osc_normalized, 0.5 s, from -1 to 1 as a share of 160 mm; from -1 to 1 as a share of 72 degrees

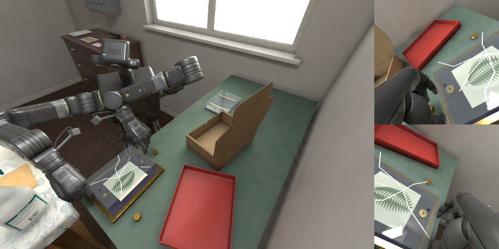R 557 -238 49, -2 8 -100, 88 47 2, 27, tips 10 18 123, 14 77 125, 6 44 68, -9 40 61, -21 40 55. L 446 -41 47, 5 -5 -100, -86 -52 -2, 22, tips 12 -21 123, 14 -74 125, 6 -43 71, -10 -40 63, -21 -40 57. Base. Camera 936 -30 605, -68 28 -68, 39 92 -1

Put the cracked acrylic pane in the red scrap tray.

[-0.003, 0.004, 0.324, 0.000, 0.000, 0.000, 0.30, 0.001, -0.015, 0.004, -0.001, 0.016, -0.001, 0.000, 0.001, 0.011, -0.005, 0.004, 0.004, -0.001, 0.002, 0.007, -0.003, 0.002, 0.326, 0.000, 0.000, 0.000, 0.33, 0.000, 0.056, 0.008, 0.001, -0.059, 0.004, 0.001, 0.000, -0.019, 0.001, -0.007, -0.021, -0.005, -0.007, -0.005, 0.000, 0.000, 0.000]
